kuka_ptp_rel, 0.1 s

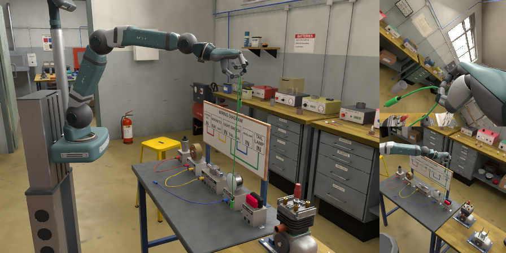R joints 19 18 79 14 -11, 726 -225 1399, 47 -29 -83, 84 -13 52, 0, tips 18 37 107, 20 49 108, 7 45 63. Torso joints 728. Base. Camera 479 -1338 1521, 5 96 -27, 100 -5 0

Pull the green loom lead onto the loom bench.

PTP_REL {A1 0.73, A2 -0.37, A3 1.32, A4 0.05, A5 -0.08}
